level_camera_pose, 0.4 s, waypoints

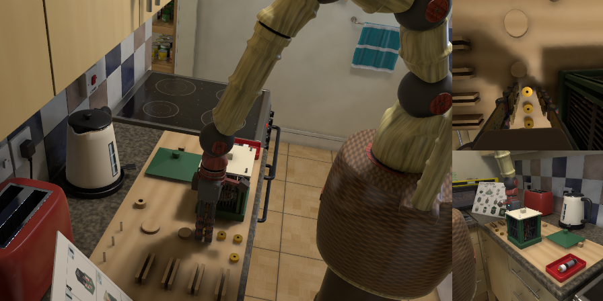R 31 791 849, -1 100 -1, 17 1 99, 40. Camera 1738, 6 54 84, 99 -11 0
R508698462499600499517501599040

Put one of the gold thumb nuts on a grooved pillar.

R508698462499600500517500599012
